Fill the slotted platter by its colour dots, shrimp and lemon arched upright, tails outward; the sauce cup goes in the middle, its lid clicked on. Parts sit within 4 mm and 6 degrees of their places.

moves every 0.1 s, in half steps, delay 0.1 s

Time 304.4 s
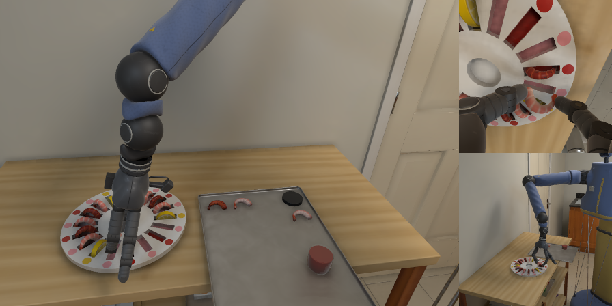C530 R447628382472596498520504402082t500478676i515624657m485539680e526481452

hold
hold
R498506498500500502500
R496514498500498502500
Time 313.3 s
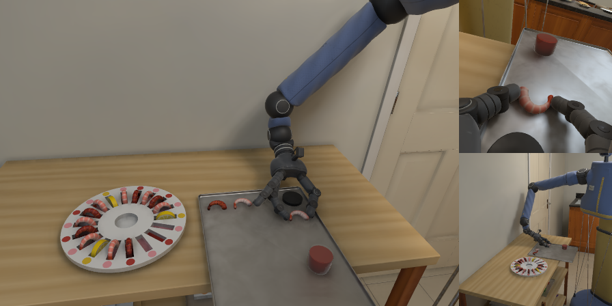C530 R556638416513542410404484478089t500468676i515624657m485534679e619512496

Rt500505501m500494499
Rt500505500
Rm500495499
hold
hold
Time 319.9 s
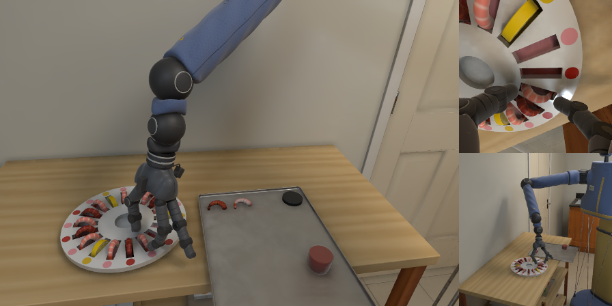C530 R459634388479596482580507440095t500464676i515624657m485537678e542491467

hold
R502484498502502498500t500501499
R506470502504508494500
R516456510508526486500e486468490
R528452518514544476500e470462476
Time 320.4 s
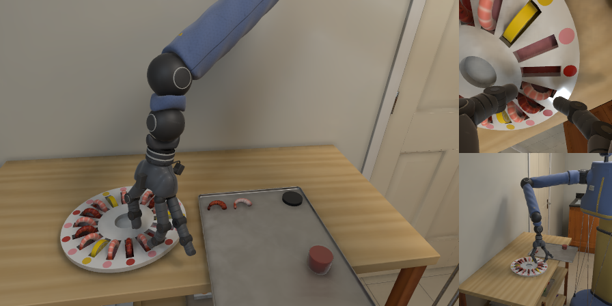C530 R460631389480597484578506438094t500464676i515624657m485537678e542489467

R536458528518562462500e455470459
R544470537519578452500e447488449
R547482545513584444500e459508457
R549490547507586442500e464510462
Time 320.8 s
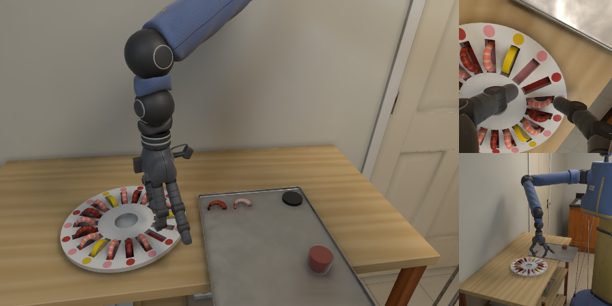C530 R468623396501600499545499411093t500465675i515624657m485537678e535482461

R549498549499584442500e480516476
R547498549491582446500e502536498
R549500551481582450500e526550520
R553502553475582452500e536532530
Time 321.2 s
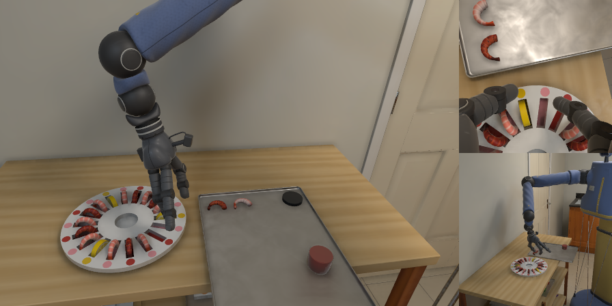C530 R480622407539590480474490404094t500465675i515624657m485537678e535488461

R553506553467580458500e557542547
R551508549462578466500e589564565
R553518547460576471500e619588576
R553528545458572477500e637598574
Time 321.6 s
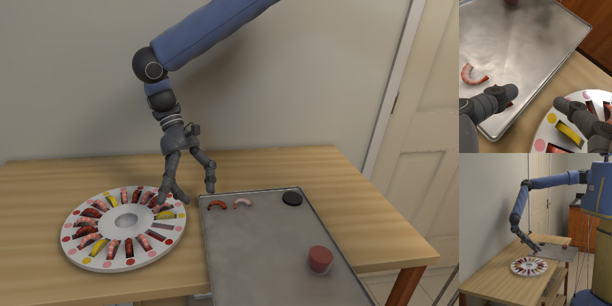C530 R491623417537567436422485439094t500465675i515624657m485537678e555500475

R548534539460564485500e637592560
R538538530468550492500e618586537
R524534516478534496500e578568515
R514528506490518498500
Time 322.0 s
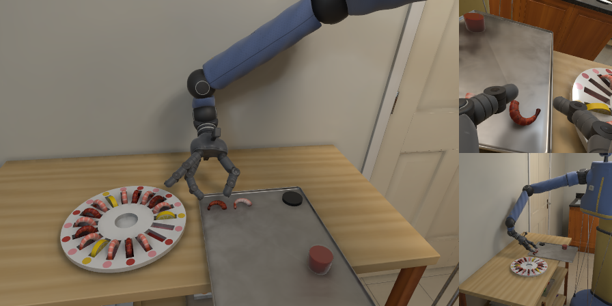C530 R498629424514547413404484476094t500465675i515624657m485537678e576513484

R504516498
hold
hold
hold
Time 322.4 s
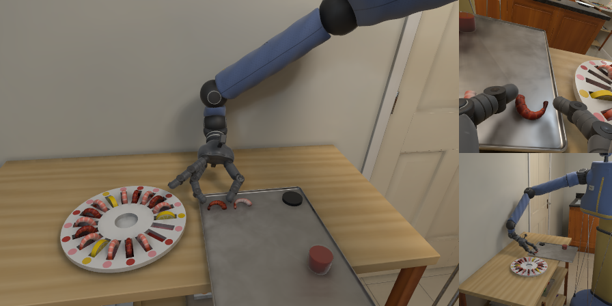C530 R500633425507543410402484485094t500465675i515624657m485537678e581519484

hold
R502498498
hold
R500500494500494500500
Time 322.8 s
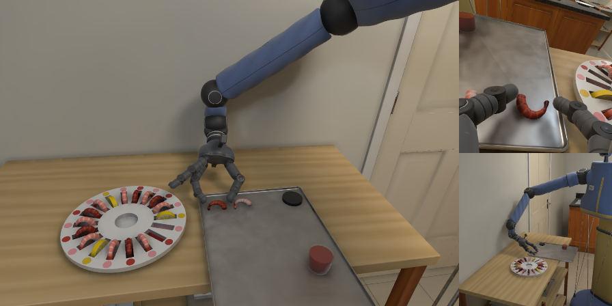C530 R500633425507543410402484485094t500465675i515624657m485537678e582519485

R498502494500488500500
R496504496500490500500
R498506498
R502508496
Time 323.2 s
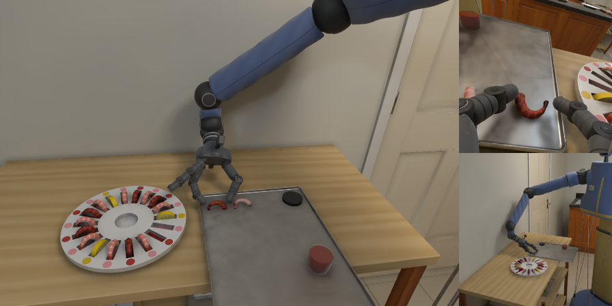C530 R499635425512542410403484480094t500465675i515624657m485537678e574518481

R504508496
R506506498
R510506498
R510504496
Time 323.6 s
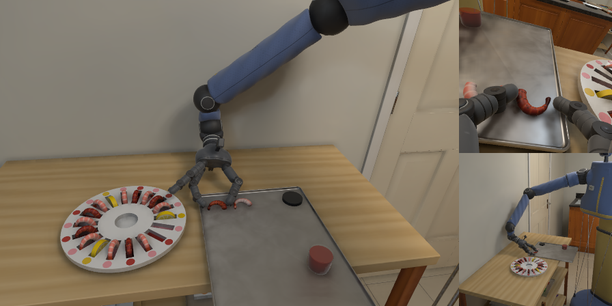C530 R500636425512542410404484479094t500465675i515624657m485537678e573519481

R508502496
R506500498
R504500498
hold
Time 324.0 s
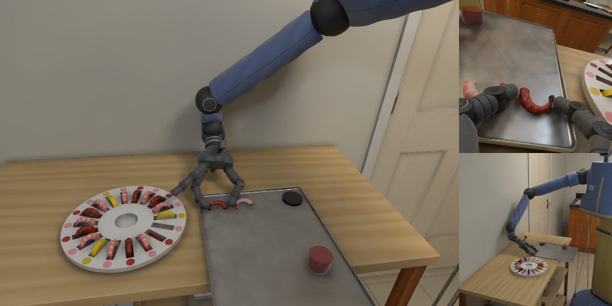C530 R501638425512542410404484479094t500465675i515624657m485537678e574519481

hold
Rt500504501m500495500
R502498496
Rt500505501
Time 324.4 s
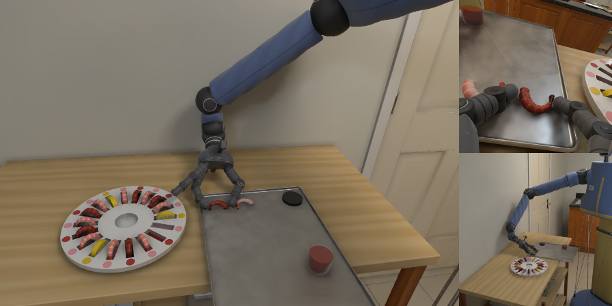C530 R501638425512542410404483479091t500467676i515624657m485536678e574519481

Rt500506500m500495500
Rt500507499m500494499
Rt500509498
Rt500509498m500493499
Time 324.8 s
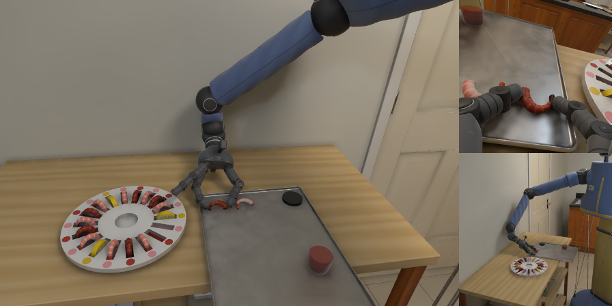C530 R501638425512542410404483479086t500471676i515624657m485536679e575519481

Rt500509498
hold
Rt500508498
Rt500508498
Rt500508498
Rt500508498
R500494496t500508498
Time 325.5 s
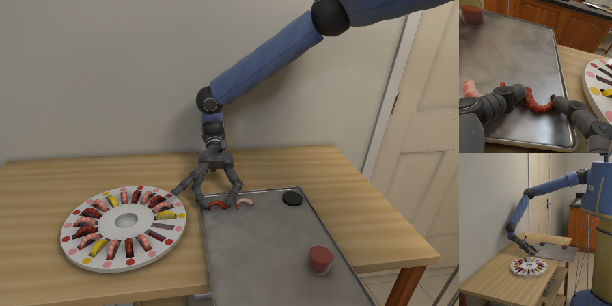C530 R501638425512542410404483479083t500475676i515624657m485536679e575519481

R500488494500498498500
R494470492506490500500t500501500
R488452486512478504500t500502499
R474444476522458510500t500504499m500492499e394430461
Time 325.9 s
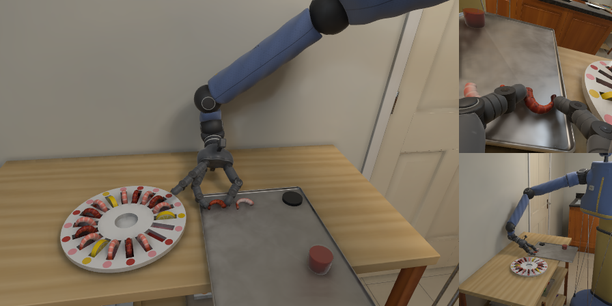C530 R501635424515544411404484476083t500476677i515624657m485537679e573517481

R464446466532440514500t500506498e357416430
R455452459538426520500t500508498e343406410
R451460455542414529500t500509498e345394396
R453472453540408537500e367392396
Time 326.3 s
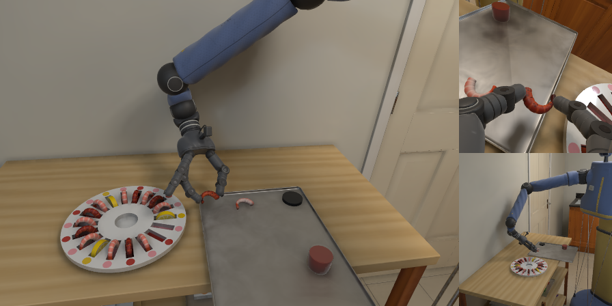C530 R493625419543566439429483432083t500476677i515624657m485537680e542494466

R455480453533406544500e399398411
R455486453525404550500e429408429
R457488455515406552500e457418453
R457490457505406556500e494452492
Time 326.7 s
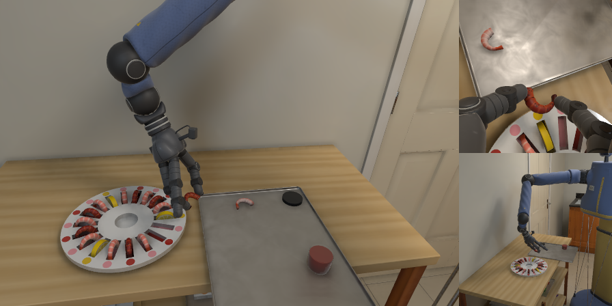C530 R484622411545588483485488402082t500477677i515624657m485538680e529477454

R457492457495408556500e522470524
R458498463485412552500
R458504463477414548500
R460514467471416544500
